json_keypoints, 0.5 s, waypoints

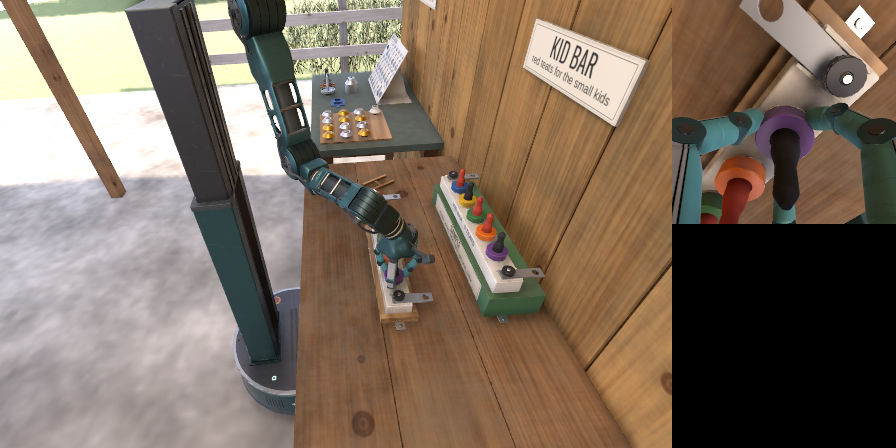R 339 -315 65, 0 -1 -100, -100 -8 0, 42, tips 0 -28 151, 25 15 151, -27 15 151. Base. Camera 155 -908 747, 5 77 -64, 99 -11 -5
{"arm": {"points": [338.7, -313.9, 184.9, 370.0, -312.1, 65.0, 308.5, -317.0, 64.8], "thumb": [0.0, -27.7, 150.9], "index": [25.1, 14.5, 151.1], "middle": [-26.6, 15.4, 151.0]}, "base": [0.0, 0.0, 0.000]}

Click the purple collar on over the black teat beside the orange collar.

{"arm": {"points": [338.7, -314.2, 189.6, 362.5, -312.7, 69.6, 315.3, -316.4, 69.5], "thumb": [0.0, 10.4, 128.0], "index": [-20.8, -12.5, 112.1], "middle": [20.5, -8.7, 113.2]}, "base": [0.1, 0.0, 0.000]}
